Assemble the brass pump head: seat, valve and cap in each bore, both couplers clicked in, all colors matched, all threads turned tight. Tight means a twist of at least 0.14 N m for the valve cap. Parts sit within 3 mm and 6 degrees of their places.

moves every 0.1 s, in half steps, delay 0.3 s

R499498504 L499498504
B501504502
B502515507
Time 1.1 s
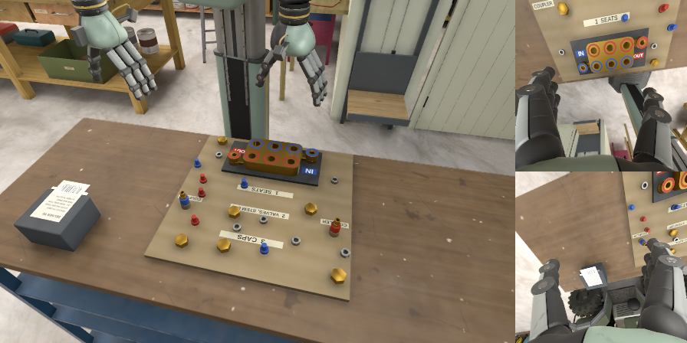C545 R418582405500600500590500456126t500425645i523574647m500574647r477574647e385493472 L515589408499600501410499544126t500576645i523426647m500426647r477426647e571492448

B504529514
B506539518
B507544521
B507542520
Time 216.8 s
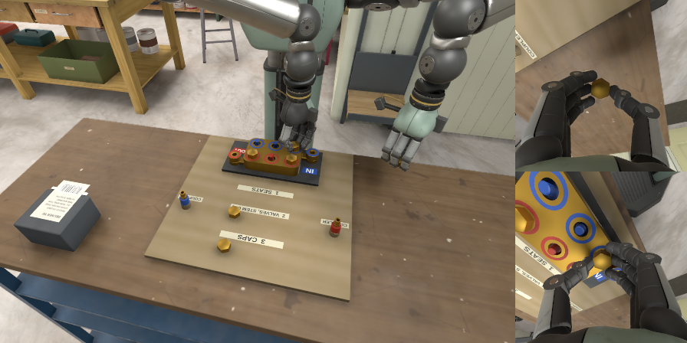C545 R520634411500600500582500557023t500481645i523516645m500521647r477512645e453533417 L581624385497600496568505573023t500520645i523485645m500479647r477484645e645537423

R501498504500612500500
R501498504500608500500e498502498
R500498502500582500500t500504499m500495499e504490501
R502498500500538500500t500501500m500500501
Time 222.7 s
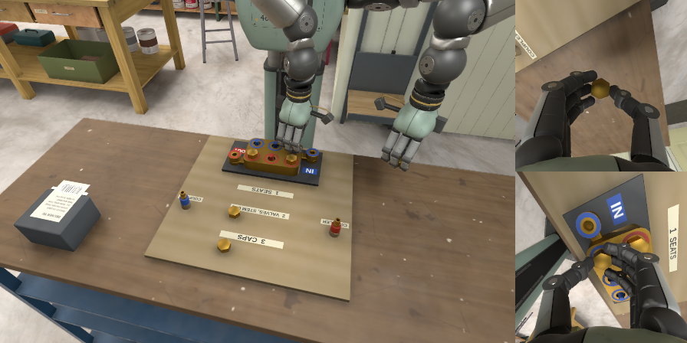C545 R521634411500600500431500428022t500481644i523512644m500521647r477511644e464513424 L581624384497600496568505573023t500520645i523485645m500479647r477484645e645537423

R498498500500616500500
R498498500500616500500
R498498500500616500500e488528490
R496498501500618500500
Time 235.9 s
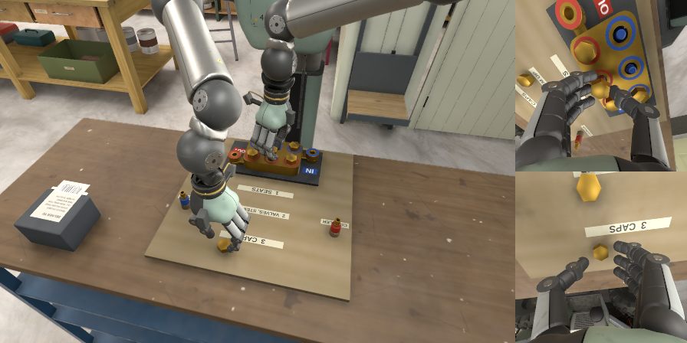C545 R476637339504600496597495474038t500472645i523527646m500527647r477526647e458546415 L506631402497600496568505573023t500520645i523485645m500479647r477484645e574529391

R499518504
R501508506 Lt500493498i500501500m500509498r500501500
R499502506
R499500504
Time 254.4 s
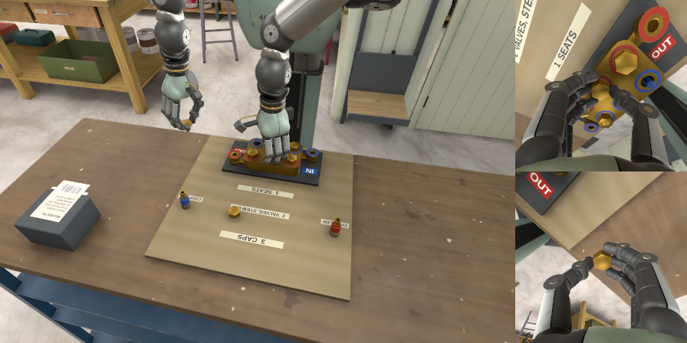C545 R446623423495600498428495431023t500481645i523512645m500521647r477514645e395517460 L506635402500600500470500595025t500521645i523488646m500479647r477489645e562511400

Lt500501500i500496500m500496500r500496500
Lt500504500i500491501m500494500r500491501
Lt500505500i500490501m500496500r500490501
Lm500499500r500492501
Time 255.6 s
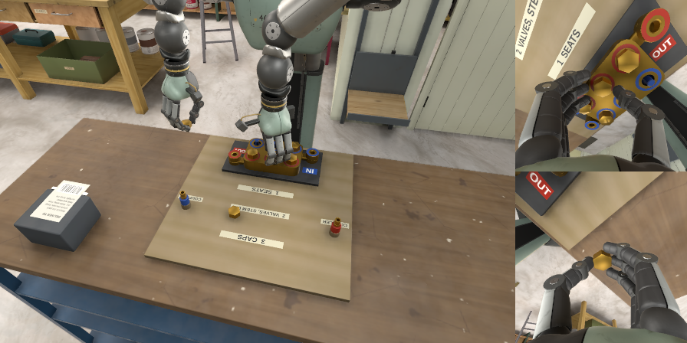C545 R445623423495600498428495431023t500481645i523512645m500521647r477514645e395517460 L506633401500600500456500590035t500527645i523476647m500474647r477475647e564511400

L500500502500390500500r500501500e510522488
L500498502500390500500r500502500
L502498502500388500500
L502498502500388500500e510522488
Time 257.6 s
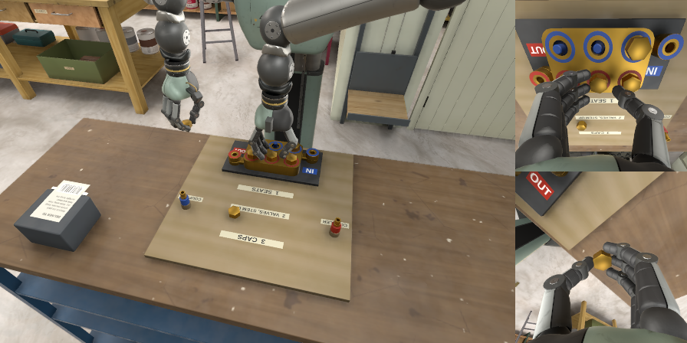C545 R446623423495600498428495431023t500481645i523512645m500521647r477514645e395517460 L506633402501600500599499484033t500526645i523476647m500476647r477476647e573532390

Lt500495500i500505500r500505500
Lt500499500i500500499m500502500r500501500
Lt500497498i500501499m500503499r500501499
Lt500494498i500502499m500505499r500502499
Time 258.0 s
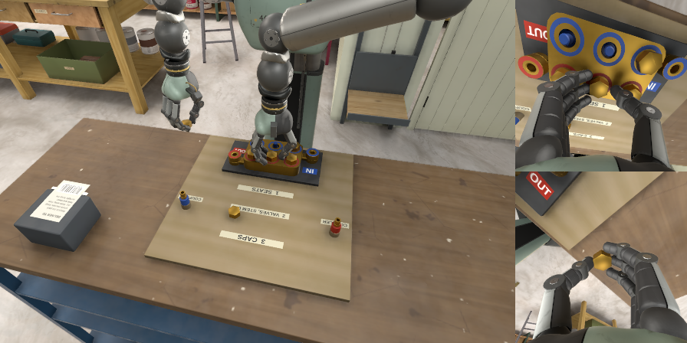C545 R446623423495600498428495431023t500481645i523512645m500521647r477514645e395517460 L506635401501600500600499494029t500522645i523480647m500476647r477480647e573534390

Lt500493497m500506498
Lt500494498i500503500r500503499
Lt500494498m500507498
Li500502500
Lr500502500
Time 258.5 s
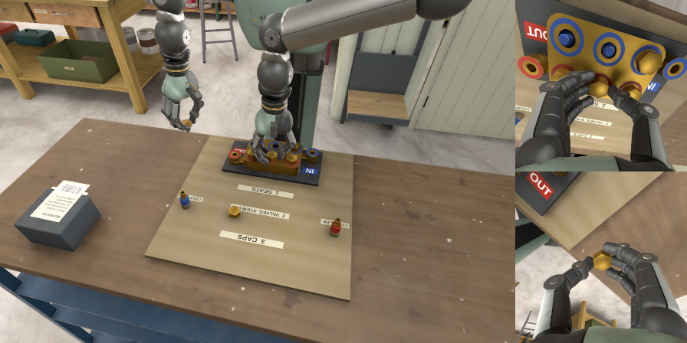C545 R446623423495600498428495431023t500481645i523512645m500521647r477514645e395517460 L506635401501600500600499494023t500517644i523483646m500476647r477483646e573534390

hold
Li500501500
Lm500508499
L502498502500506502500e500494502
L504498501500528502500
L504498501500556500500
L504500501500586498500i500501500m500509498r500501500
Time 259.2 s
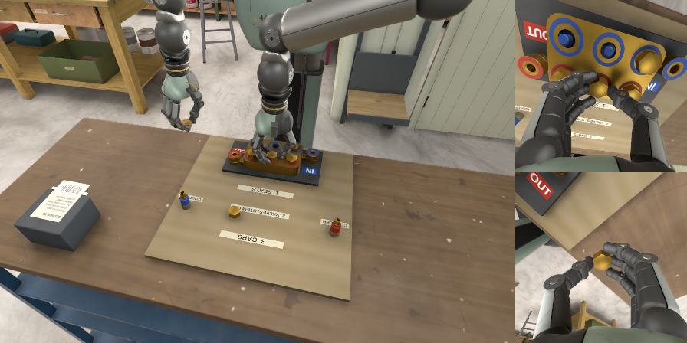C545 R446623423495600498428495431023t500481645i523512645m500521647r477514645e395517460 L506635401500600500600500494023t500517644i523485646m500477647r477485645e573533390

L502500502498608500500e491480506
L505500503498618500500m500509498
L505500503498618498500t500495499e487474509
L505500503500616498500
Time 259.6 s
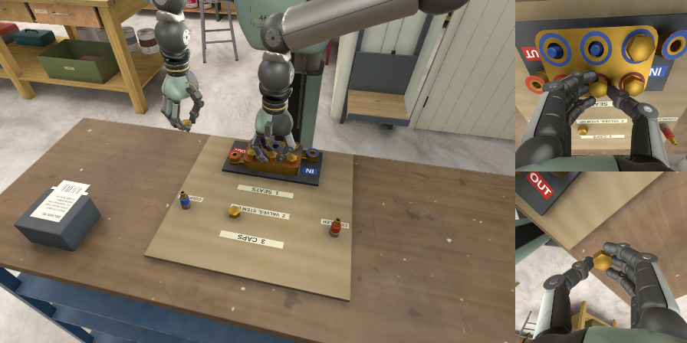C545 R446623423495600498428495431023t500481645i523512645m500521647r477514645e395517460 L506635401500600500585500447023t500516644i523486646m500476647r477486645e572530391

L505500503500618498500
L505500503498620500500t500494498i500501500m500510498e486474511
L505500503498618500500r500501500
L505500503498618498500t500493498
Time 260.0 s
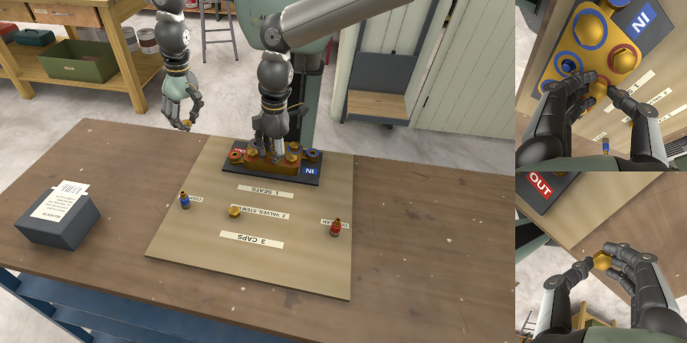C545 R445623423495600498428495431023t500481645i523512645m500521647r477514645e395517460 L506635401500600500514500401023t500517644i523486645m500476647r477486645e570525393

L505500503500618498500e484476511
L507500503500618500500
L507500503498618500500
L507500503498618500500e481474516
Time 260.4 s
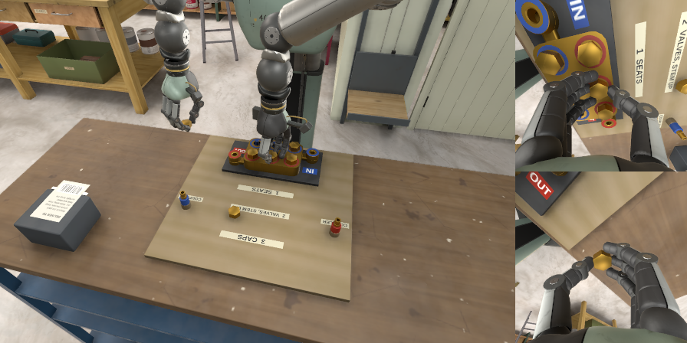C545 R446623423495600498428495431023t500481645i523512645m500521647r477514645e395517460 L505635401500600500433500426023t500518645i523487645m500477647r477487645e567519395

L507500503498618498500m500507498
L507500503498618498500
L509500502500618500500t500492497i500499500m500506498r500499500
L508500500500616500500e499494504
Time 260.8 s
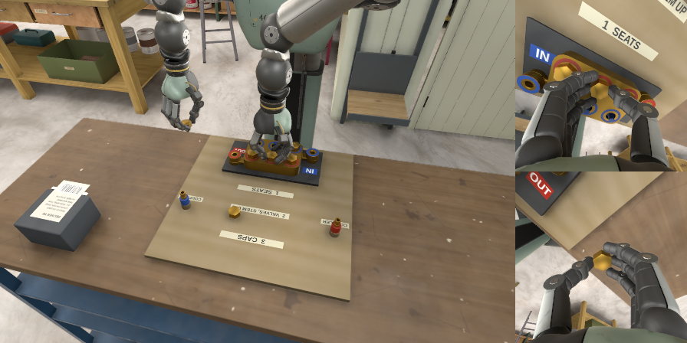C545 R446623423495600498428495431023t500481645i523512645m500521647r477514645e395517460 L505635402500600500400500505023t500519645i523487645m500478647r477487645e563514398

L508500500498616500500t500493497e496498503
L508500500498608500500t500492497e489488508
L508500500498594498500t500494498m500504499
L508500498498556498500t500498500m500501500
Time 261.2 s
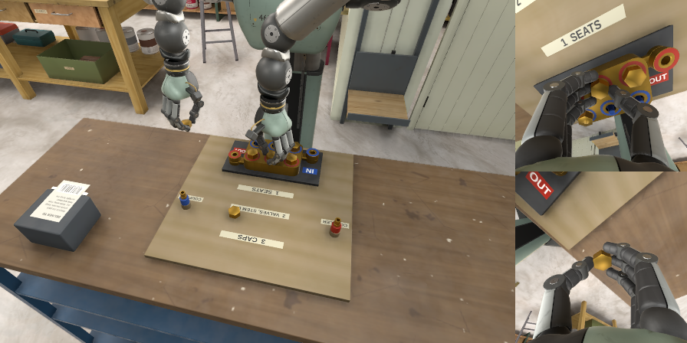C545 R446623423495600498428495431023t500481645i523512645m500521647r477514645e395517460 L506635402500600500440500580023t500519645i523486645m500478647r477486645e562511400

L507500497t500501500m500499500
Li500499500r500499500
L506500497i500498500m500498500
Lt500500499m500498500r500498500
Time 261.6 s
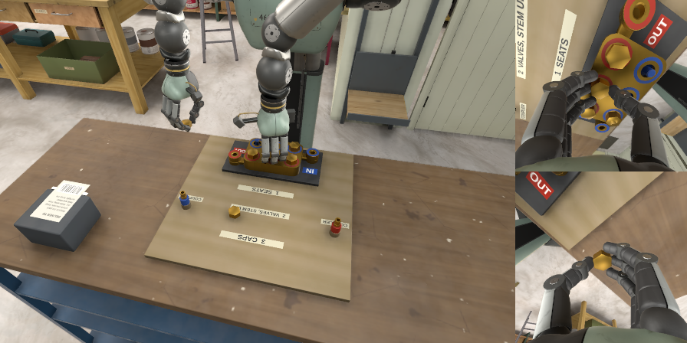C545 R445623423495600498428495431023t500481645i523512645m500521647r477514645e395517460 L506635402500600500491500600024t500520645i523486645m500478647r477486645e560508402

Lt500502499i500496500m500496500r500496500
Lt500504500i500492501m500495500r500492501
Lt500504500r500492501
Li500494501
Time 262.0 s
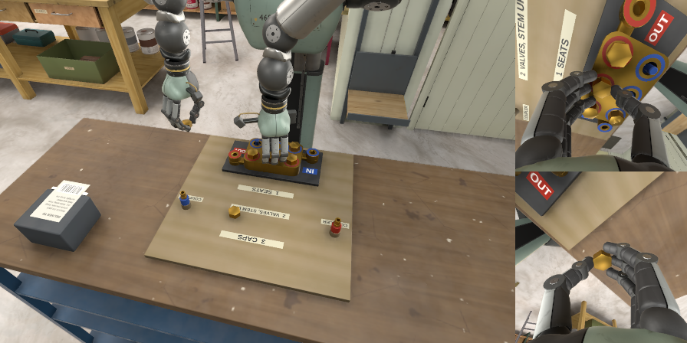C545 R446623423495600498428495431023t500481645i523512645m500521647r477514645e395517460 L506635402500600500491500600029t500523645i523485646m500477647r477485645e560508402

L502496502500492500500t500501499m500499499
L500486502500468500500i500498500m500501499r500498500
L498480502500444502500m500503500
L500484502500424502500
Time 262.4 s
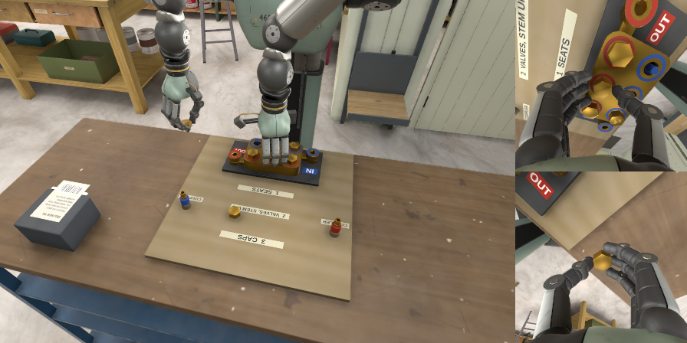C545 R446623423495600498428495431023t500481645i523512645m500521647r477514645e395517460 L507635401501600500490500599037t500527645i523477646m500472647r477477646e560508402

L502492502502414500500m500502500
L504496501502410500500e510516490
L502502500500412500500
L502514502500424500500
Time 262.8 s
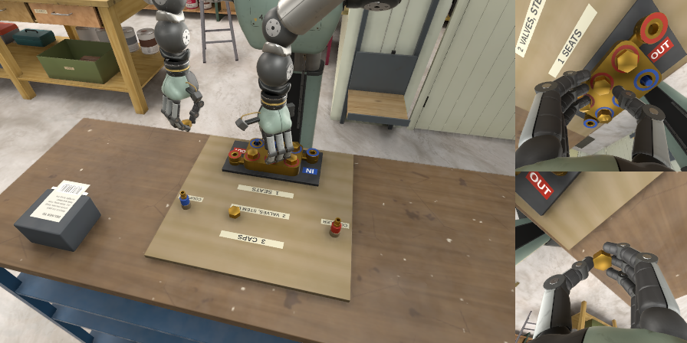C545 R446623423495600498428495431023t500481645i523512645m500521647r477514645e395517460 L506632402500600500447500585034t500526644i523476646m500475647r477476646e564510400

L502520502500440500500t500499500i500502500m500502500r500502500
L502514502500468500500t500496500i500505500m500505500r500504500
hold
Li500505500m500505500r500504500
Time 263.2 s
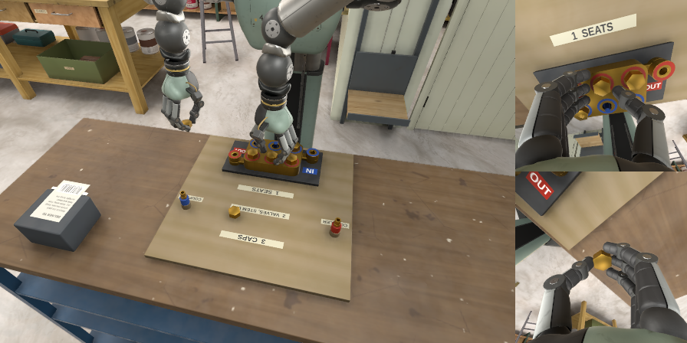C545 R446623423495600498428495431023t500481645i523512645m500521647r477514645e395517460 L506634402500600500408500539033t500526644i523476646m500475647r477476646e565515397

L503498504500500500500t500501500i500504500m500505500r500504500
L502498502t500501500i500501500m500501500r500501500
Lt500495499i500501499m500502499r500501500
Lt500490497i500503499m500504498r500503499
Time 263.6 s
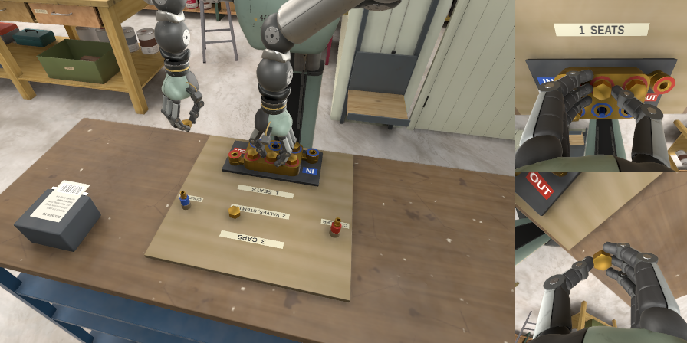C545 R446623423495600498428495431023t500481645i523512645m500521647r477514645e395517460 L506635401500600500405500531026t500524644i523481646m500480647r477480646e565516397

L500498502500506500500t500486496i500505498m500506498r500505498
L501498504500520500500m500506498
L501498504498536500500i500504499m500509498r500504499
L501498504498554500500i500503500m500510497
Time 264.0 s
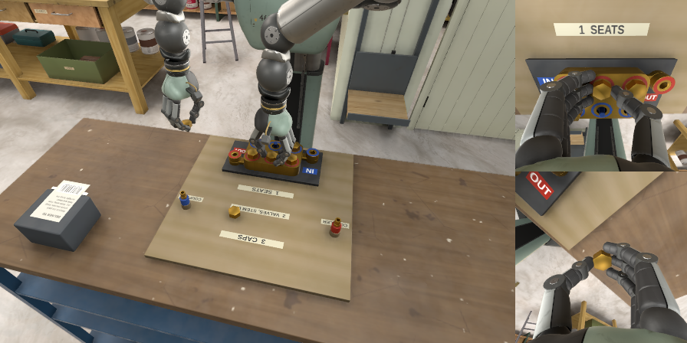C545 R446623423495600498428495431023t500481645i523512645m500521647r477514645e395517460 L506635402501600500405500533023t500521644i523484645m500481646r477483645e564516397

L503498504500562500500m500512497e490484510
L505498503500558502500i500502500r500501500
L505498503500550502500t500490497r500501500
L505498503500546500500
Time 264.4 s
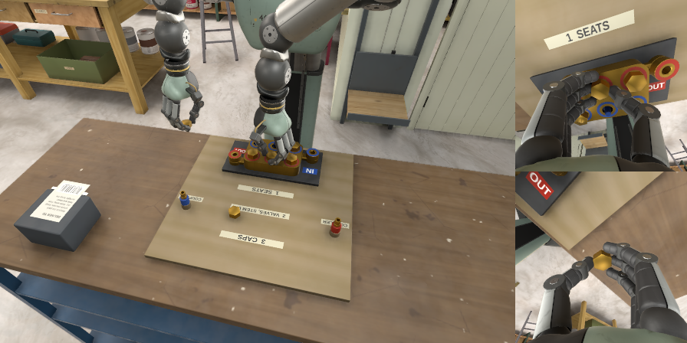C545 R446623423495600498428495431023t500481645i523512645m500521647r477514645e395517460 L505635402501600500423501564022t500519644i523488645m500480647r477487644e562513399

L505498503500546500500
L505498503500546500500
L505500503500546500500i500501500m500513496r500501500
L504500501500546500500e489488508
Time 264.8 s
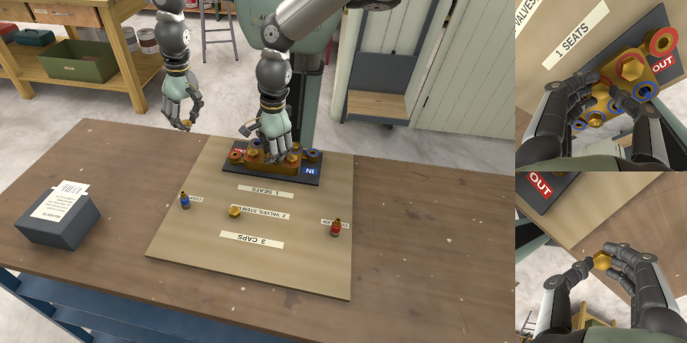C545 R446623423495600498428495431023t500481645i523512645m500521647r477514645e395517460 L506635402500600500451500587022t500519644i523489645m500480647r477488644e561511400

L504500501500548500500
L502500502500546500500
L502500502500548502500
L504500501500554502500
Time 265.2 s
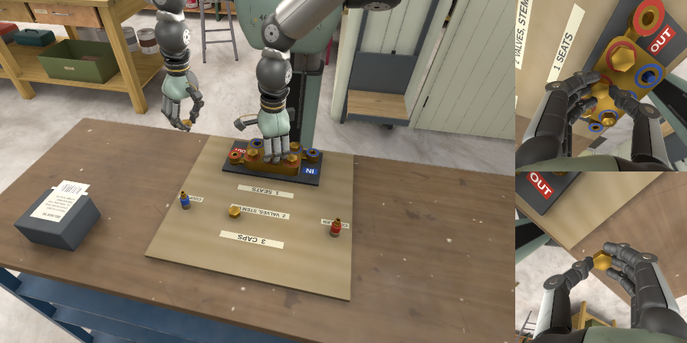C545 R446623423495600498428495431023t500481645i523512645m500521647r477514645e395517460 L506635402501600500483500599023t500520644i523490645m500479647r477489644e559509402

L504500501498552500500m500512497
L500500500498532500500
Lt500489496i500503499m500515495
hold
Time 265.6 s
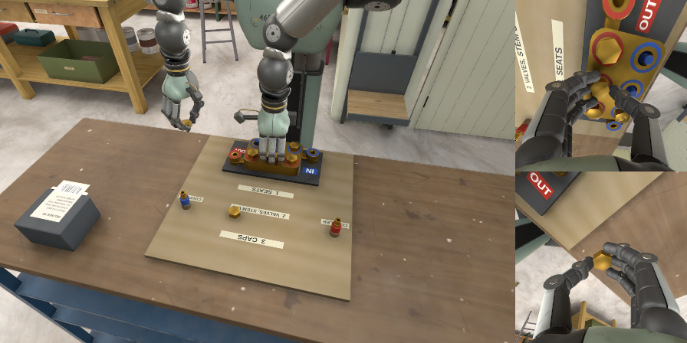C545 R446623423495600498428495431023t500481645i523512645m500521647r477514645e395517460 L507635402501600500520500598024t500520644i523489645m500479647r477489644e558507404

hold
Lm500513496
hold
hold
L500498502500500500500
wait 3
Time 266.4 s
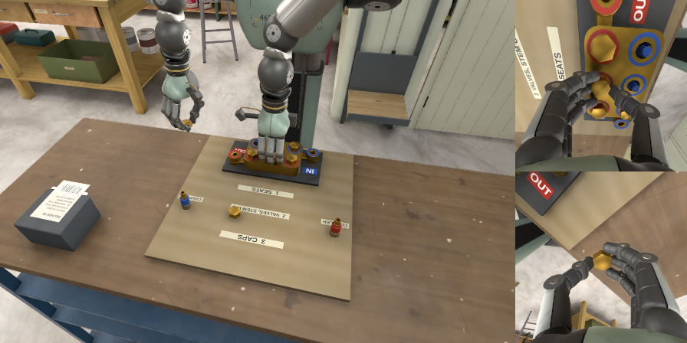C545 R446623423495600498428495431023t500481645i523512645m500521647r477514645e395517460 L507635402501600499525500597023t500520644i523489645m500479647r477489644e558506404

L502498502
hold
hold
hold
Lt500491497m500512496
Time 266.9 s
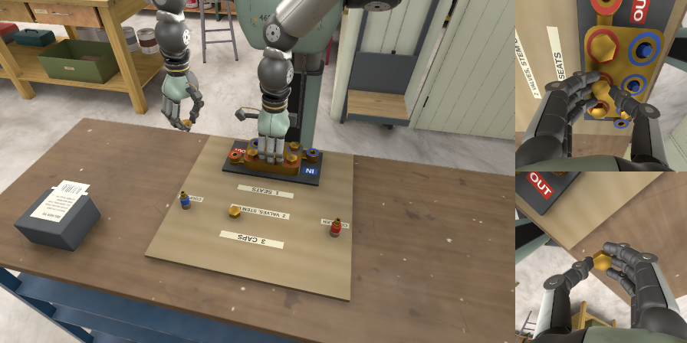C545 R446623423495600498428495431023t500481645i523512645m500521647r477514645e395517460 L507635402501600499525500597023t500520644i523489645m500480647r477489644e558506404

Lt500496499i500501500m500505499
Lt500501500i500499500m500499500
Lr500499500
Lt500501500i500499500r500498500
Li500499500m500500499
Lt500502500i500497500m500498500r500497500
Lt500506500i500491501m500495500r500493501
Lt500507500i500487501m500496500r500491502
Lt500504500i500488501m500498500r500491502
Lt500501500i500494500m500501499
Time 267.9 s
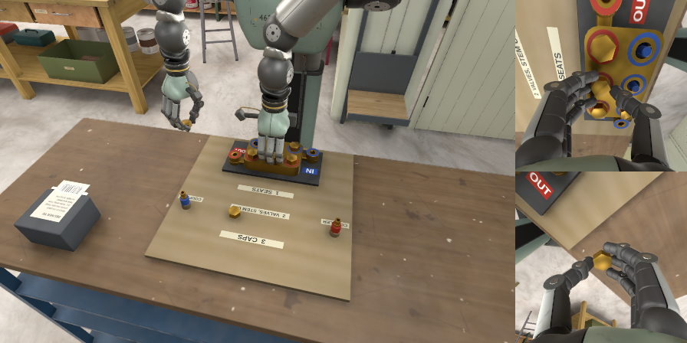C545 R446623423495600498428495431023t500481645i523512645m500521647r477514645e395517460 L507635402501600499525500597029t500523645i523486645m500476647r477486644e558506404

Lt500499500i500499500m500502499
L502498502500498500500r500498500
L500490500500476502500m500501500
L496480501500448502500
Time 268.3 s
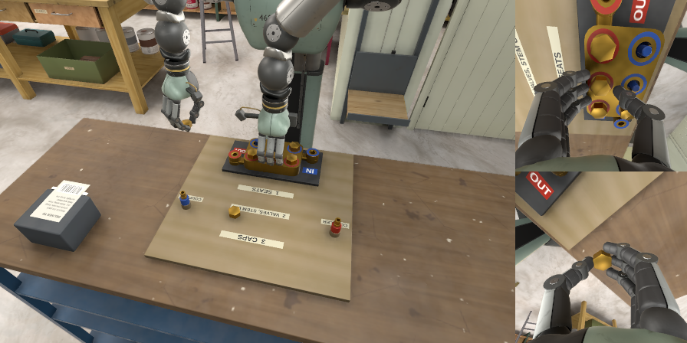C545 R446623423495600498428495431023t500481645i523512645m500521647r477514645e395517460 L507635402501600499525500597036t500527645i523475646m500474647r477477646e558506404

L498482500502426502500
L500490502502412500500
L502496502500406500500
L502498502500406500500e510516488
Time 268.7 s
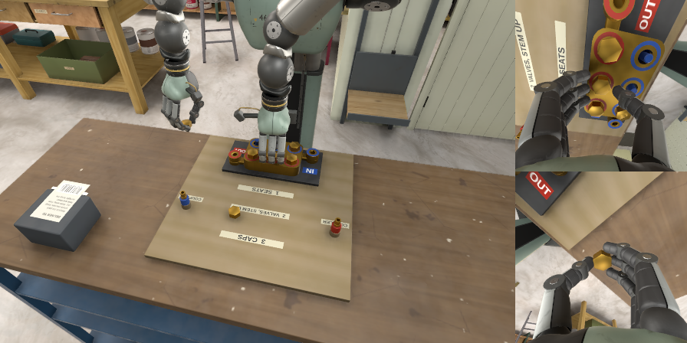C545 R446623423495600498428495431023t500481645i523512645m500521647r477514645e395517460 L506633402500600500499500600034t500527645i523476646m500475647r477476646e561507403

L502500502500404500500
L502500502500404500500
L502508502500412500500
L502520502500426500500t500499500m500501500
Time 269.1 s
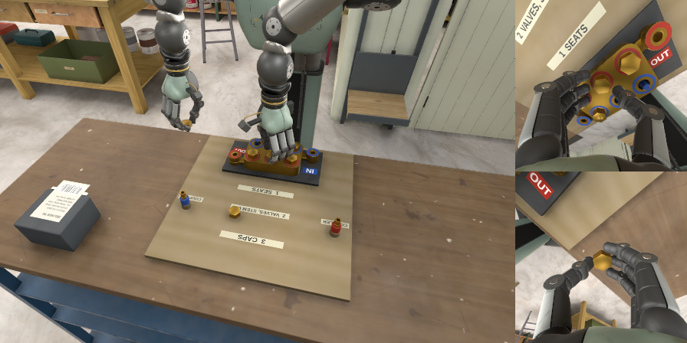C545 R446623423495600498428495431023t500481645i523512645m500521647r477514645e395517460 L506632402500600500435500576034t500527645i523476646m500475647r477476646e564511400

L502518502500454500500t500496500i500503500m500504500r500504500
L502506502500482500500t500495500i500504500m500505500
Lt500495500m500505500r500504500
Lt500499500i500504500m500505500r500504500
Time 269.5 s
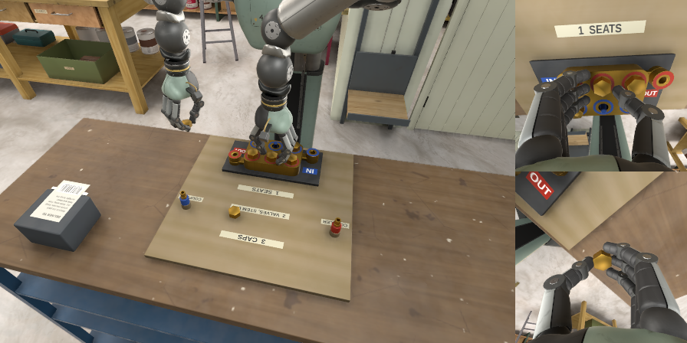C545 R446623423495600498428495431023t500481645i523512645m500521647r477514645e395517460 L506635402501600500403501525033t500526645i523476646m500476647r477476646e565517397

Lt500501500i500504501m500504500r500504500
Lm500501500
L502500502t500495499i500499500m500502500r500501500
Lt500489497i500501499m500504499r500502499
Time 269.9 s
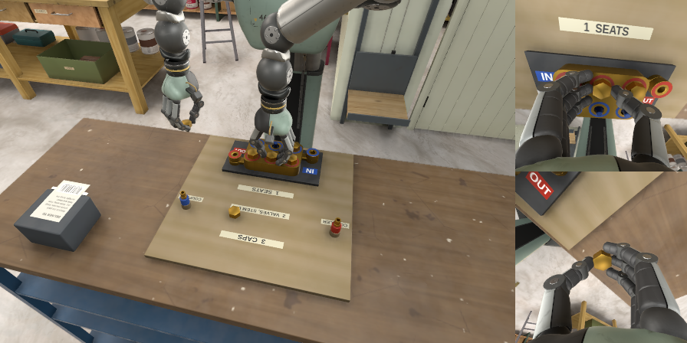C545 R446623423495600498428495431023t500481645i523512645m500521647r477514645e395517460 L506635402501600500402501522025t500523645i523480646m500481647r477481646e565517396

Lt500484495i500504498m500506498r500504499
Lm500507497r500504498
L502498502500514500500t500486495i500505499m500509497r500504499e493492505
L500498502500534500500i500503499m500511497r500503499
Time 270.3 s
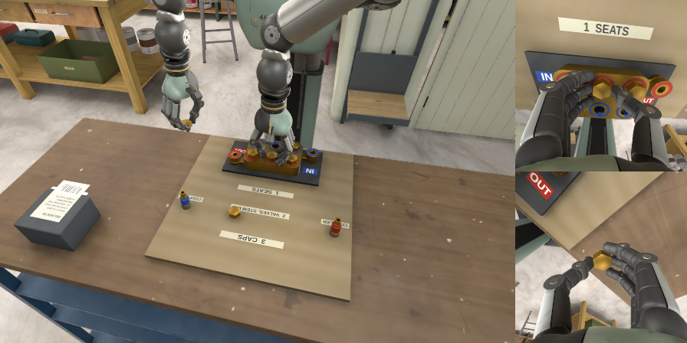C545 R446623423495600498428495431023t500481645i523512645m500521647r477514645e395517460 L506635402501600500402501522023t500521645i523482646m500481647r477484646e565517396

L501498504500546502500t500488496
L503498504498548502500
L504500501498546500500m500513496
L504500501500546500500
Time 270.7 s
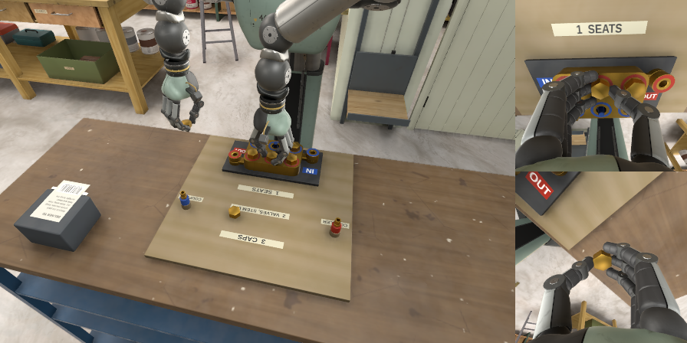C545 R446623423495600498428495431023t500481645i523512645m500521647r477514645e395517460 L505635402501600500409500541023t500519644i523487645m500479647r477488644e564515398

L504500501500536500500m500512496
L502498500500490500500
Li500501500m500515495
hold
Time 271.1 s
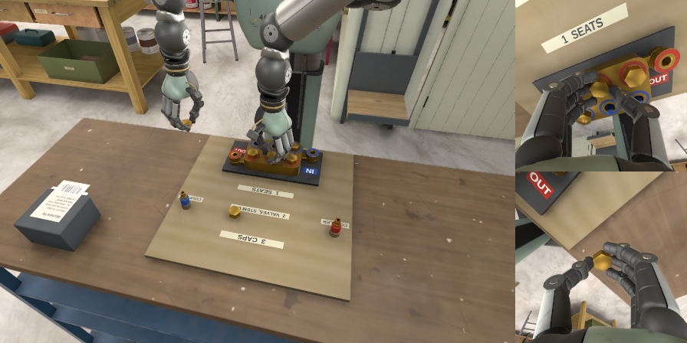C545 R446623423495600498428495431023t500481645i523512645m500521647r477514645e395517460 L506635403501600500426500567025t500520645i523487644m500478648r477488644e563513399

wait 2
L502500498t500492497m500511497
L503500495t500498499m500503499
Lt500501500i500499500m500499500r500499500
hold
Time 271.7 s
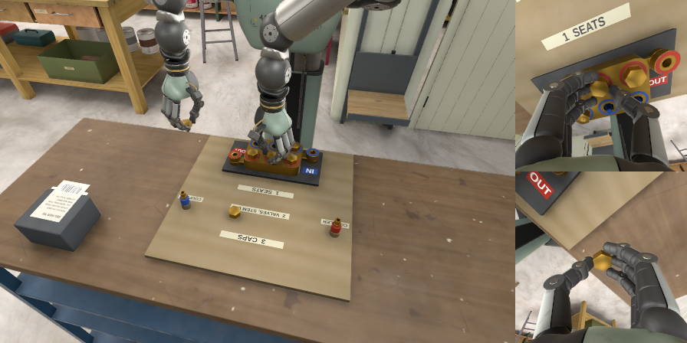C545 R446623423495600498428495431023t500481645i523512645m500521647r477514645e395517460 L506635403501600500420501560024t500520645i523488645m500478647r477488644e563514398

Lt500500499i500498500m500499500r500498500
Lt500500499i500498500m500498500r500498500
Lt500502499i500496500m500496500r500496500
L502496500t500502500m500495500
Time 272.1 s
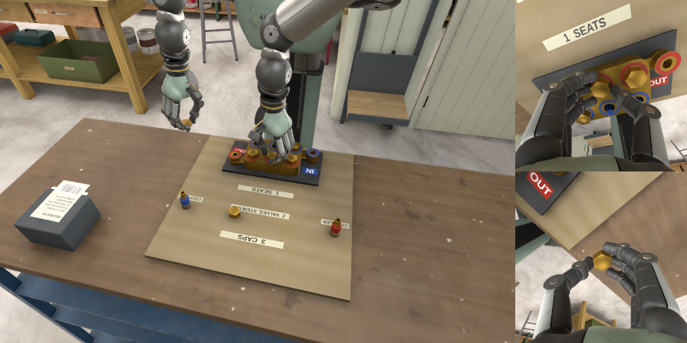C545 R446623423495600498428495431023t500481645i523512645m500521647r477514645e395517460 L506635402501600500420500560028t500523645i523487645m500477647r477487644e563514398

L500480498498498500500m500495500
R506496501 L494466491498492500500t500502500i500498500r500498500
R524492499500494500500 L483470473500480500500t500504500i500492501m500497499r500492501
R546490497500486500500 L472480452500470500500i500492502m500500499r500491502
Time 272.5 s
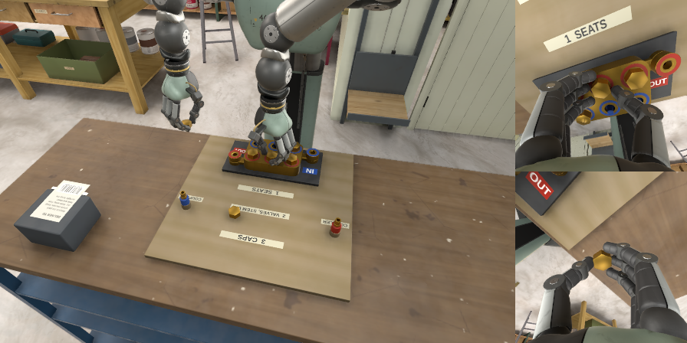C545 R446623423495600498428495431023t500481645i523512645m500521647r477514645e395517460 L506634401501600500419501559034t500525645i523483645m500473647r477484644e563513399

R574490494500476500500 L467490443500466498500i500492502m500501500r500492502
R598492489500468500500 L464496442500464498500m500502500r500495501
R608496489500466500500e586480426 L464498442500462498500
R612500490500466500500e592484429 L464498442498462500500
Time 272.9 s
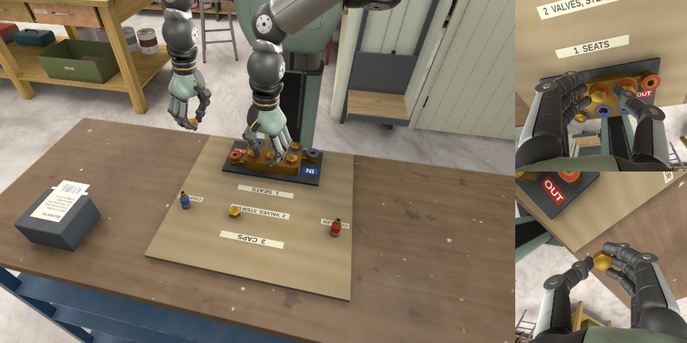C545 R455621422496600497435495424023t500481645i523512645m500521647r477514645e401514453 L500629392502600499409502542039t500528645i523476646m500471647r477476646e561513399

R612504490500466500500e593496431 L465502444498464500500i500499500
R606508492500466498500e591502442 L465504444498464498500
R596516492500470498500 L462508442500462498500
R580522493500474498500 L462512442500464498500
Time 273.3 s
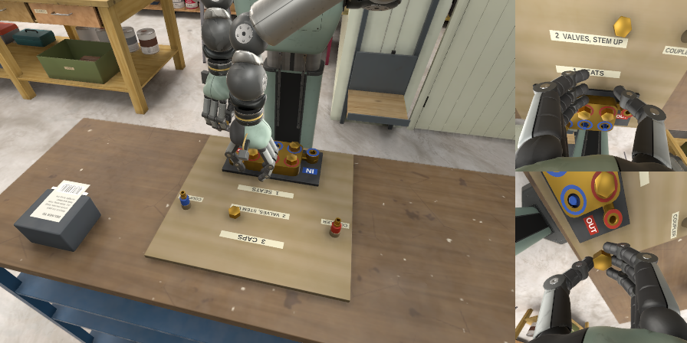C545 R478622419496600496457495410023t500481645i523512645m500521647r477514645e421511438 L491629379502600500401502515038t500529645i523474647m500473647r477474646e553519398

R546528495 L467518447498468498500
R516530501498496498500 L471522457498472498500e454556503
R503520504 L483526473500482498500e469560498
R499506504500500500500 L492528489500492500500e483550495
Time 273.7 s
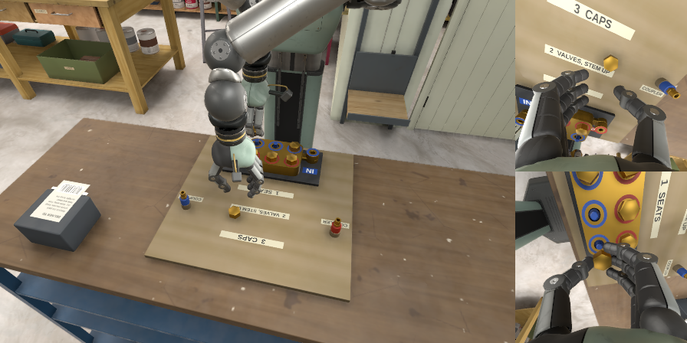C545 R495627417497600496474495404023t500481645i523512645m500521647r477514645e436514428 L483632367504600500401504488038t500529645i523473647m500473647r477473646e542527399

R500498502 L500518498e491526498
Le496512499
hold
hold
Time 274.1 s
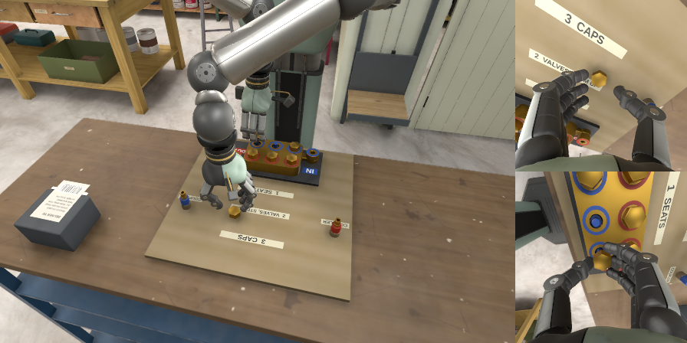C545 R495629417497600495474495404023t500481645i523512645m500521647r477514645e437516427 L480638363505600501402505479038t500529645i523473647m500473647r477473646e538537398

hold
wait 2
R503508504 L505514503
R501518504 L507528505
R501520504 L507532505500502500500
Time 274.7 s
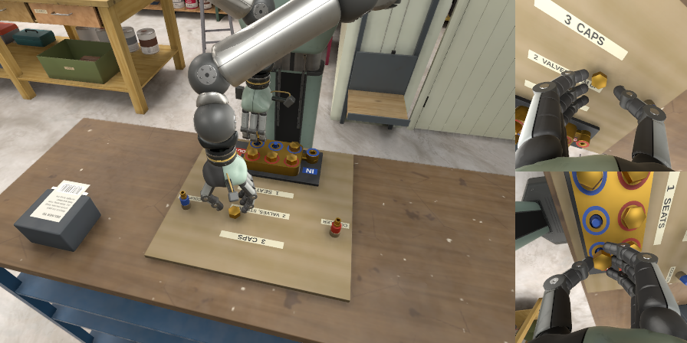C545 R495629417497600495474495404023t500481645i523512645m500521647r477514645e437516427 L480638363505600501402505480038t500529645i523473647m500473647r477473646e538537398

R502514502 L502524502
L501518504
R500500502 L503510504
hold
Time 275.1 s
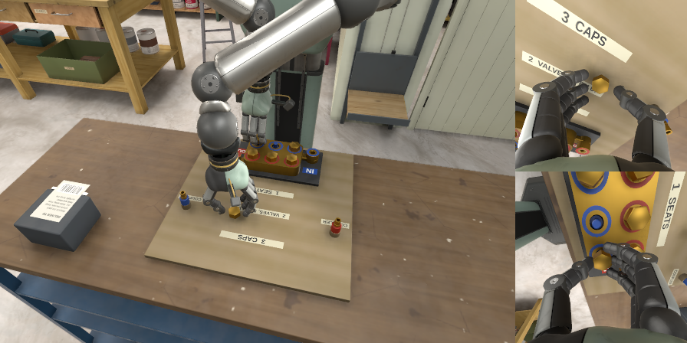C545 R495633417497600496474495404023t500481645i523512645m500521647r477514645e438518425 L481643363505600501402505480038t500529645i523473647m500473647r477473646e538541397

L502500502
hold
hold
hold
